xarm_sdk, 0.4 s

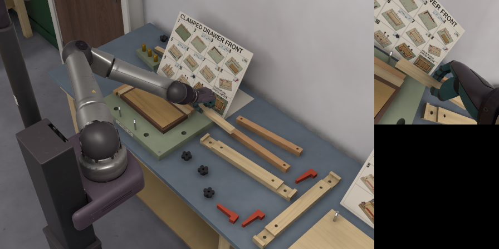R 579 113 124, 20 -1 -98, 98 1 20, 20, tips 15 30 124, 23 66 125, 6 65 126, -10 43 56, -22 42 51. Base. Camera -388 -896 1440, 46 53 -71, 75 -66 0
arm.set_servo_cartesian([579.4, 113.1, 123.9, 168.7, 0.5, 90.7])
arm.set_gripper_position(180)
arm.move_thumb(15.1, 30.2, 124.2)
arm.move_index(23.3, 65.7, 125.1)
arm.move_middle(6.5, 65.4, 125.5)
arm.move_ring(-9.9, 43.2, 55.8)
arm.move_little(-21.9, 42.2, 50.9)
base.move(0.0, 0.0, 0.0)

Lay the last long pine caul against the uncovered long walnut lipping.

arm.set_servo_cartesian([504.5, 199.6, 127.9, 169.0, 0.2, 90.0])
arm.set_gripper_position(48)
arm.move_thumb(16.2, 46.1, 119.3)
arm.move_index(22.4, 58.0, 123.1)
arm.move_middle(5.6, 55.6, 121.5)
arm.move_ring(-10.0, 43.5, 55.7)
arm.move_little(-21.5, 42.2, 50.8)
base.move(0.0, 0.1, 0.0)
